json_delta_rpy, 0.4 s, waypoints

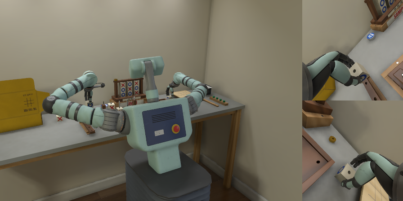R 702 -481 842, 0 0 -100, 100 1 0, 52, tips 12 7 105, 18 72 106, 3 72 105. L 556 221 952, -1 0 -100, -100 0 1, 33, tips 13 -16 104, 18 -62 105, 4 -62 106. Base. Camera -990 629 1526, 82 -46 -34, -48 -88 2

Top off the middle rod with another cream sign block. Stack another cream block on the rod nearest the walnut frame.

{"right": {"position": {"x": -0.5, "y": 0.3, "z": 19.5}, "rotation": {"roll": 0.1, "pitch": 0.1, "yaw": -6.7}, "grip": 0.65, "thumb": {"thumb_x": 0.1, "thumb_y": -0.1, "thumb_z": 0.0}, "index": {"index_x": 0.0, "index_y": 0.2, "index_z": 0.0}, "middle": {"middle_x": 0.1, "middle_y": 0.3, "middle_z": 0.0}}, "left": {"position": {"x": -0.2, "y": 0.2, "z": 0.2}, "grip": 0.23, "thumb": {"thumb_x": 1.2, "thumb_y": -11.2, "thumb_z": -1.8}, "index": {"index_x": -0.3, "index_y": 7.0, "index_z": -1.3}, "middle": {"middle_x": 0.3, "middle_y": 3.8, "middle_z": -0.9}}, "base": {"forward": -0.1, "left": 0.0, "turn_left": 0.0}}
